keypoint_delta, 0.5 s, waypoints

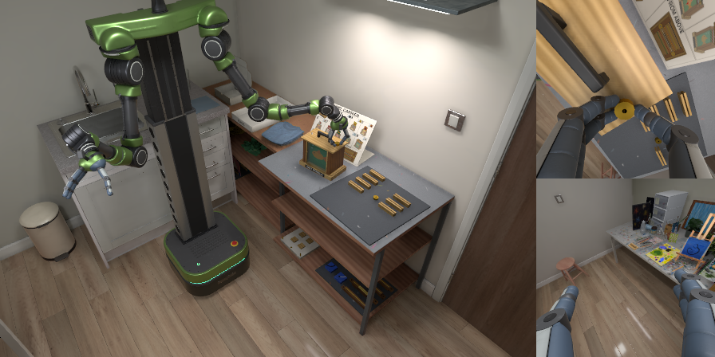R -652 832 984, 3 50 -86, -100 0 -3, 126, tips 0 -75 146, 12 74 147, -12 74 147. L 325 1121 1679, 0 100 0, 100 0 7, 19, tips 0 19 145, 12 -17 147, -12 -17 147. Base. Camera 1331, -2 63 78, 100 4 0

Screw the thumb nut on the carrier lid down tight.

R500500500500500501500500501i500500500m500500500 L500500501479500542518499460t500504500i500495500m500495500 B500500500
